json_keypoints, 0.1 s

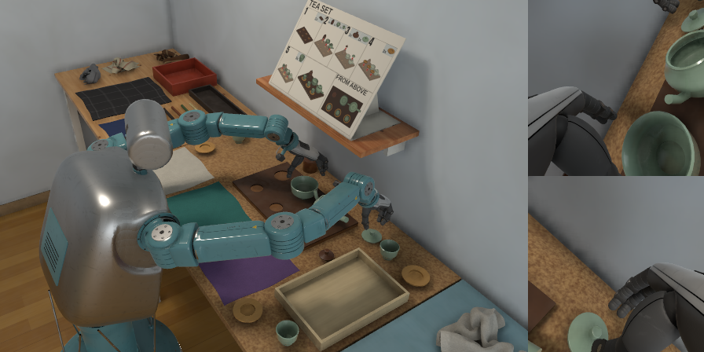R 788 -365 63, 0 0 -100, 100 -2 0, 41, tips 15 19 124, 21 75 125, 4 75 125. L 745 -74 92, 8 8 -99, -91 42 -4, 96, tips 15 15 121, 21 -103 125, 4 -109 123. Base. Camera -155 -1162 1098, 45 67 -59, 84 -55 1
{"right": {"points": [787.8, -364.6, 183.1, 757.5, -364.2, 63.1, 818.2, -365.6, 63.1], "thumb": [15.3, 19.3, 124.0], "index": [20.6, 75.1, 125.4], "middle": [4.1, 75.0, 125.2]}, "left": {"points": [735.5, -83.9, 210.8, 692.8, -49.2, 89.4, 797.9, -98.2, 93.9], "thumb": [14.9, 14.8, 121.3], "index": [21.1, -103.1, 125.1], "middle": [4.1, -109.2, 123.4]}, "base": [0.0, 0.0, 0.000]}

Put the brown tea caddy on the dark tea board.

{"right": {"points": [787.8, -364.5, 183.1, 757.4, -364.1, 63.1, 818.3, -365.6, 63.1], "thumb": [15.4, 19.1, 124.0], "index": [20.6, 75.8, 125.3], "middle": [4.1, 75.3, 125.2]}, "left": {"points": [739.6, -75.4, 207.3, 706.8, -29.5, 86.6, 807.4, -86.9, 93.2], "thumb": [14.9, 11.7, 122.3], "index": [21.1, -101.1, 126.1], "middle": [4.1, -108.2, 124.3]}, "base": [0.1, -0.1, 0.000]}
